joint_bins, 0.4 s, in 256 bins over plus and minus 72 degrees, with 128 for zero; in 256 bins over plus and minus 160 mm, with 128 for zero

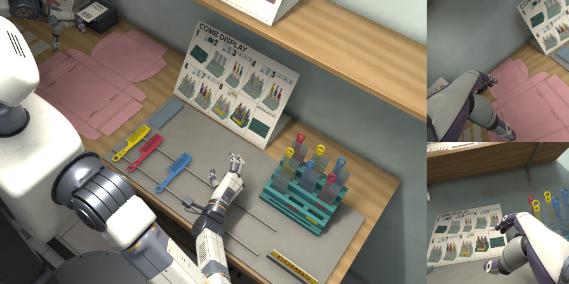R joints -2 57 -47 104 79 43 11, 484 -235 135, 68 65 -35, 68 -39 62, 68, tips 15 5 125, 24 88 125, 7 89 126, -10 40 66, -21 39 59. L joints 84 91 -85 124 67 -59 40, 468 391 294, 0 0 -100, -100 0 0, 96, tips 15 12 123, 21 -106 124, 4 -106 125, -13 -107 122, -28 -104 102. Torso joints 795. Camera -146 -618 1272, 48 33 -81, 61 -79 4

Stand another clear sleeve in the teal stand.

154 116 117 130 119 81 106 181 128 128 128 128 128 128 128 128 128 128 128 128 128 128 128 128 128 128 128 128 128 128 255 128 128 128 128 128 128 128 128 128 128 128 128 128 128 128 128
